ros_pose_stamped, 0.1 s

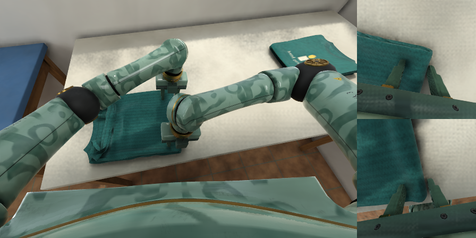R 306 -4 827, -2 13 -99, 7 -99 -13, 44. L 509 17 827, 0 13 -99, 7 -99 -13, 44. Base. Camera 148 -3 1310, 46 -2 -89, -5 -100 0
right_pose: {position: {x: 0.3062, y: -0.0039, z: 0.8270}, orientation: {x: -0.997, y: -0.035, z: 0.007, w: 0.066}}
right_gripper: {position: 0.0440}
left_pose: {position: {x: 0.5094, y: 0.0169, z: 0.8271}, orientation: {x: -0.997, y: -0.034, z: -0.002, w: 0.063}}
left_gripper: {position: 0.0445}
base: {forward: 0.0000, left: 0.0000, turn_left: 0.000}

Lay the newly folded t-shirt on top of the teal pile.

right_pose: {position: {x: 0.3057, y: -0.0038, z: 0.8206}, orientation: {x: -0.997, y: -0.035, z: 0.006, w: 0.066}}
left_pose: {position: {x: 0.5099, y: 0.0169, z: 0.8216}, orientation: {x: -0.997, y: -0.034, z: -0.003, w: 0.063}}
base: {forward: 0.0000, left: 0.0001, turn_left: 0.000}
